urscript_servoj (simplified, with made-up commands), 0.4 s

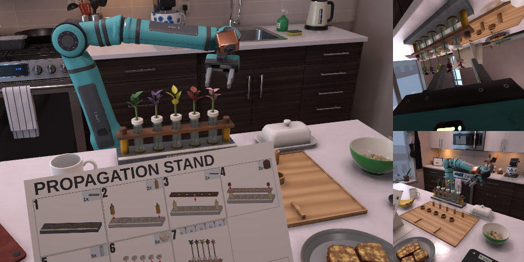R joints -84 -19 116 -63 100 103, 291 332 186, 85 -32 -42, 35 94 0, 60. Camera 1488 79 582, -90 14 -42, 15 99 -1
servoj([-1.4702, -0.3231, 2.0170, -1.0969, 1.7508, 1.7932])
rq_move(117)

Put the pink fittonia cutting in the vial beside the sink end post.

halt
